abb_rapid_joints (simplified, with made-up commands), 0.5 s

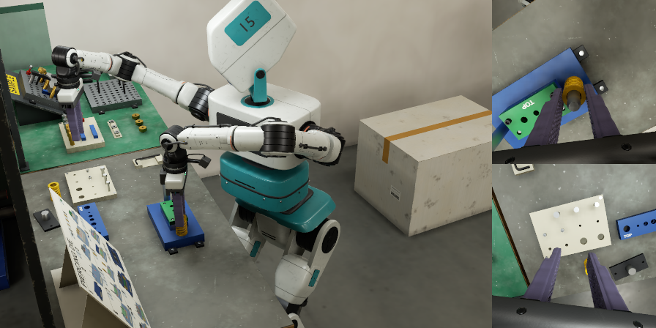R joints 139 70 -113 86 -75 115 -113, 401 -470 1059, 0 0 -100, 78 63 0, 40. L joints 120 8 -108 93 120 -78 25, 408 -16 933, 0 0 -100, 78 62 0, 33. Torso joints 272. Base. Camera 1433 1108 1994, -66 -56 -51, -64 77 -2
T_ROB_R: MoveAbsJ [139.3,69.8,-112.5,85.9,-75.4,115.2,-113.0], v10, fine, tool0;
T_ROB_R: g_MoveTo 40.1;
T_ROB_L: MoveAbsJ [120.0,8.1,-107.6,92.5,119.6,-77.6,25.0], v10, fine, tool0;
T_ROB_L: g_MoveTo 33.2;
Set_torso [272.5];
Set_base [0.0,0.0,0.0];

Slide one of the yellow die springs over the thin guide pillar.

T_ROB_R: MoveAbsJ [139.3,69.7,-112.5,85.9,-75.4,115.2,-113.0], v10, fine, tool0;
T_ROB_L: MoveAbsJ [120.2,8.1,-107.7,92.4,119.8,-77.6,24.9], v10, fine, tool0;
T_ROB_L: g_MoveTo 44.2;
Set_torso [271.7];
Set_base [-0.1,0.0,0.0];
